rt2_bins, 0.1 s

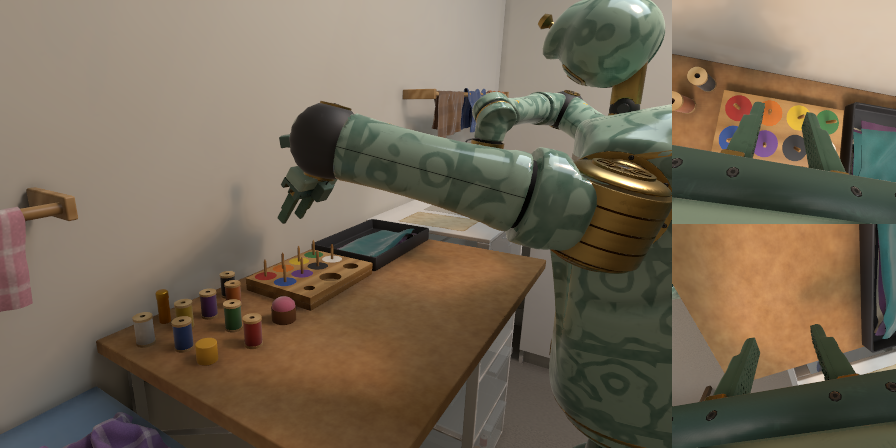R 387 -206 1002, 14 1 -99, 99 -1 14, 55. L 667 99 1010, 58 -1 -82, -2 -100 -1, 41. Base. Camera 48 774 1238, 58 -77 -26, -80 -60 -1

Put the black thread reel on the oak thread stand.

0 128 128 128 128 128 128 127 133 139 126 128 128 128 160 128 128 128
